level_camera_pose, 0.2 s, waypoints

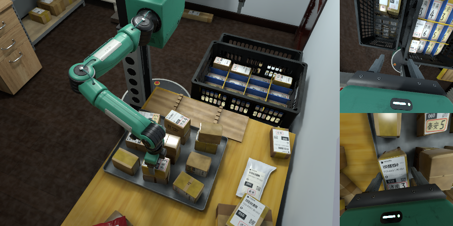R -62 1032 538, 1 100 0, 29 -1 96, 83. L 408 869 1448, 0 100 0, -39 0 -92, 68. Base. Camera 1916, 0 79 61, 100 0 0
R485758384501600500529499596083 L602717612500600500461500408068 B500500500

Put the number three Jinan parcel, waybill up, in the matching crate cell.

R484758384501600500529499596079
